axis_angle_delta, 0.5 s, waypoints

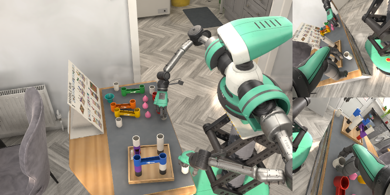R 360 -234 777, 0 0 -100, 34 94 0, 26, tips 15 25 124, 24 66 126, 6 68 125, -10 41 60, -21 40 54. L 344 219 849, 0 0 -100, -17 98 0, 46, tips 15 -16 124, 24 -77 125, 6 -78 125, -10 -41 66, -22 -39 59. Base. Camera 647 967 1942, -12 -76 -64, -98 19 -4

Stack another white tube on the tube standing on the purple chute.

right position: 3.7 4.5 5.9; gripper: 1.2; thumb: 0.2 2.4 -0.8; index: -0.2 -1.3 -0.4; middle: -0.1 -1.2 -0.5; ring: -0.1 0.2 -0.4; little: 0.0 0.1 -0.2
left position: 0.0 0.0 0.0; thumb: 0.0 0.0 0.0; index: 0.0 0.0 0.0; middle: 0.0 0.1 0.0; ring: 0.0 0.0 0.0; little: 0.0 0.0 0.0
base: 0.0 0.0 0.0
